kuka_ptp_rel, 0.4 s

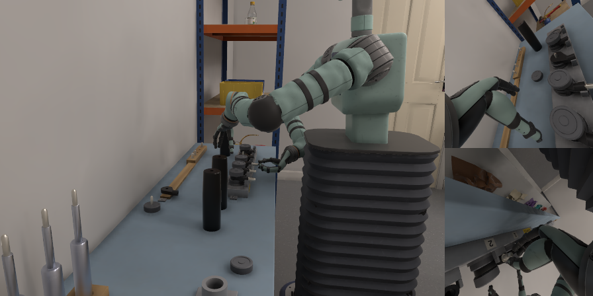R joints 44 43 -111 115 -43 -75 24, 326 -69 55, 99 12 2, -10 90 -43, 12, tips 12 27 104, 18 52 105, 4 51 105. L joints 59 35 -65 102 64 -67 48, 461 -10 128, 0 0 -100, -65 76 0, 81, tips 13 8 104, 18 -87 105, 4 -87 106. Torso joints 286. Base. Camera 283 1220 451, 14 -96 -25, -99 -15 1

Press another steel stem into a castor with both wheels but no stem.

R: GRIP(0.8)
R: SET_thumb({thumb_x 0.1, thumb_y 2.4, thumb_z 0.0})
R: SET_index({index_x 0.0, index_y -4.5, index_z 0.1})
R: SET_middle({middle_x 0.0, middle_y -5.9, middle_z 0.1})
